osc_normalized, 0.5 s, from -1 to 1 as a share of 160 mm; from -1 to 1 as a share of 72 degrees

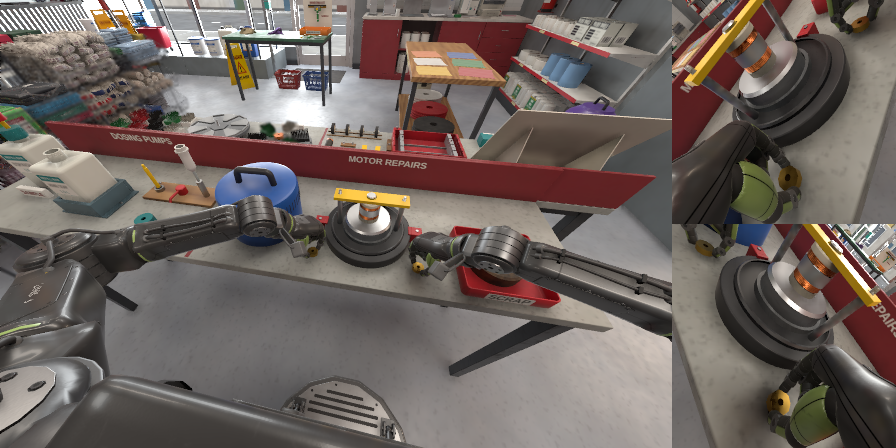R 446 -137 18, 0 1 -100, 81 58 0, 11, tips 15 28 124, 15 66 125, 6 44 64, -10 41 57, -22 41 52. L 443 147 18, 0 0 -100, -81 58 0, 11, tips 15 -28 124, 16 -66 125, 6 -44 64, -9 -41 57, -22 -41 51. Base. Camera 100 15 521, 66 13 -74, 19 -98 0

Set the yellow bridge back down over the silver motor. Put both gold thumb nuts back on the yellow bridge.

[0.074, 0.042, 0.392, -0.006, 0.000, 0.068, 1.00, 0.000, 0.000, 0.000, 0.000, 0.000, 0.000, 0.000, 0.006, -0.005, -0.005, 0.013, -0.012, 0.000, 0.000, 0.000, 0.079, -0.032, 0.389, 0.000, -0.002, 0.065, 1.00, 0.000, 0.000, 0.000, 0.000, 0.000, 0.000, 0.000, -0.006, -0.003, -0.006, -0.011, -0.004, -0.002, -0.006, 0.002, 0.000, 0.000, 0.000]
